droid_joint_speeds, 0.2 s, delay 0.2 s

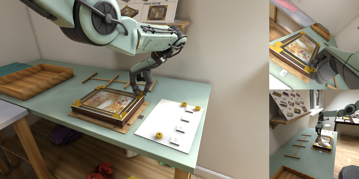R joints -10 44 37 36 -91 -107, 645 213 71, 0 0 -100, -41 91 0, 10, tips 19 39 148, 32 68 150, 8 68 149, -13 49 77. Torso joints 740. Base. Camera 242 -281 411, 53 71 -46, 79 -61 -3

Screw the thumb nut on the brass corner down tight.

[0.02, -0.46, 0.83, -0.01, 0.28, 0.94, 1.00, 0.007, -0.003, -0.002, 0.000, 0.000, 0.000, 0.002, -0.007, -0.004, 0.000, 0.002, -0.009, 0.000, 0.000, 0.000, 0.00]
